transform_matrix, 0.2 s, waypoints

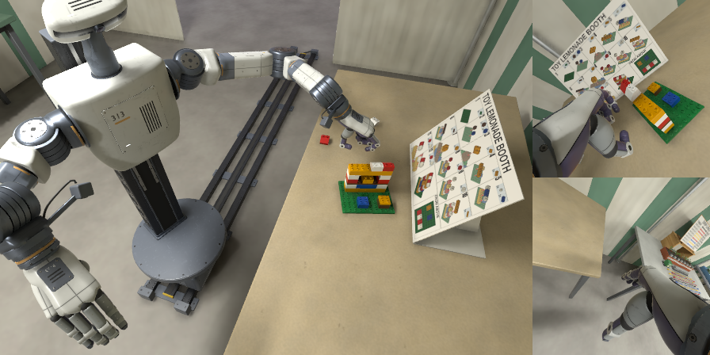R 539 -315 273, 0 0 -100, 100 0 0, 96, tips 15 -12 123, 21 106 124, 4 106 125, -13 107 122, -28 104 102. L 590 454 125, 9 5 -99, -88 -46 -10, 23, tips 16 -20 106, 17 -73 108, 6 -43 74, -10 -40 66, -22 -39 60. Base. Camera 901 -239 838, -47 45 -76, 71 70 -3
right matrix: -0.001 1.000 0.000 0.539 1.000 0.001 0.000 -0.315 0.000 0.000 -1.000 0.273; gripper: 0.096; thumb: 0.015 -0.012 0.123; index: 0.021 0.106 0.124; middle: 0.004 0.106 0.125; ring: -0.013 0.107 0.122; little: -0.028 0.104 0.102
left matrix: 0.461 -0.882 0.093 0.590 -0.887 -0.459 0.046 0.454 0.002 -0.103 -0.995 0.125; gripper: 0.023; thumb: 0.016 -0.020 0.106; index: 0.017 -0.073 0.108; middle: 0.006 -0.043 0.074; ring: -0.010 -0.040 0.066; little: -0.022 -0.039 0.060
base: 0.000 0.000 0.000

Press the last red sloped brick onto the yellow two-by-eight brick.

left matrix: 0.615 -0.784 0.084 0.570 -0.788 -0.611 0.070 0.462 -0.004 -0.110 -0.994 0.116; index: 0.017 -0.074 0.108
